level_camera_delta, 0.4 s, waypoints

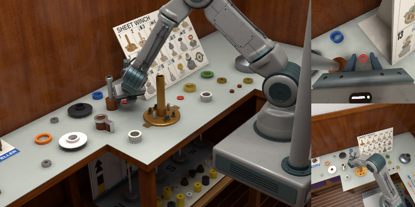R -150 790 1459, -25 72 65, 94 0 35, 39. Base. Camera 806, -2 49 87, 100 4 0

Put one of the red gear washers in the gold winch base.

R504491493500501500477 B500500500
